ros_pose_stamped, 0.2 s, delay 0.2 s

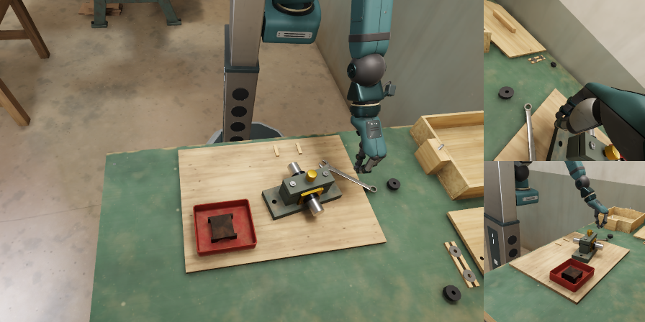R 179 -556 113, 2 -2 -100, 16 -99 3, 0, tips 15 40 125, 21 54 126, 4 52 125. Base. Camera -180 -971 725, 8 57 -82, 100 -4 7
pose: {position: {x: 0.1789, y: -0.5562, z: 0.1126}, orientation: {x: 0.997, y: 0.080, z: 0.010, w: 0.012}}
gripper: {position: 0.0000}
thumb: {thumb_x: 0.0150, thumb_y: 0.0403, thumb_z: 0.1249}
index: {index_x: 0.0215, index_y: 0.0539, index_z: 0.1261}
middle: {middle_x: 0.0042, middle_y: 0.0517, middle_z: 0.1251}
base: {forward: 0.0000, left: 0.0000, turn_left: 0.000}

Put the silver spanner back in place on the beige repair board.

pose: {position: {x: 0.1792, y: -0.5561, z: 0.1125}, orientation: {x: 0.997, y: 0.080, z: 0.010, w: 0.012}}
gripper: {position: 0.0632}
thumb: {thumb_x: 0.0153, thumb_y: -0.0081, thumb_z: 0.1247}
index: {index_x: 0.0162, index_y: 0.1047, index_z: 0.1242}
middle: {middle_x: 0.0060, middle_y: 0.0427, middle_z: 0.0749}
base: {forward: -0.0002, left: 0.0000, turn_left: 0.000}
